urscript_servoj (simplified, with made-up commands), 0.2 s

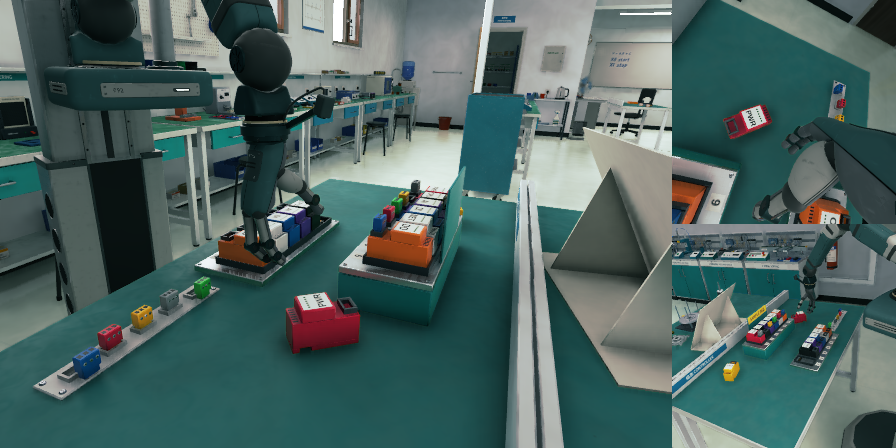R joints 1 54 88 35 92, 635 25 906, 7 60 -80, 0 -80 -60, 81, tips 15 -2 124, 21 95 125, 4 95 125. Torso joints 743. Base. Camera 1078 -354 1128, -65 68 -34, 71 70 3
servoj([0.0153, 0.9442, 1.5305, 0.6106, 1.5981])
rq_move(39)
set_thumb([0.015, -0.002, 0.124])
set_index([0.021, 0.095, 0.125])
set_middle([0.004, 0.095, 0.125])
set_torso([0.743])
set_base([0.000, 0.000, 0.0000])

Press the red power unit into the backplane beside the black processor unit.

servoj([0.0564, 1.0715, 1.2725, 0.7730, 1.8353])
rq_move(40)
set_thumb([0.015, -0.001, 0.124])
set_base([0.000, 0.000, -0.0004])
